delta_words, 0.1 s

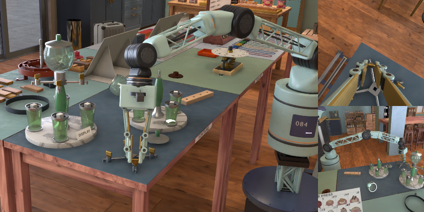R -46 685 1307, -1 95 -31, -100 1 5, 23. Camera 738, 2 36 93, 100 -5 0

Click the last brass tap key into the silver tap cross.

R right 2 up 1 near 1 cw 9 tipleft 1 close 4
